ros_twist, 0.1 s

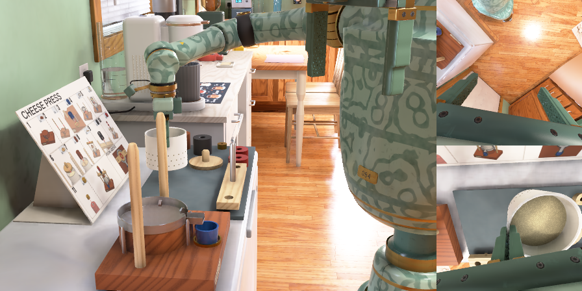R 426 -451 968, 0 1 -100, -33 -94 -1, 3. L 450 324 1270, 0 0 -100, -9 100 0, 110. Base. Camera 809 796 1375, -37 -88 -31, -92 39 -1

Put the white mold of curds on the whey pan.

right_twist: {linear: {x: 0.163, y: 0.141, z: 0.085}, angular: {x: 0.00, y: -0.01, z: 0.33}}
right_gripper: {position: 0.000}
left_twist: {linear: {x: 0.000, y: 0.000, z: 0.000}, angular: {x: 0.00, y: 0.00, z: 0.00}}
left_gripper: {position: 0.110}
cmd_vel: {linear: {x: 0.000, y: 0.000}, angular: {z: 0.00}}
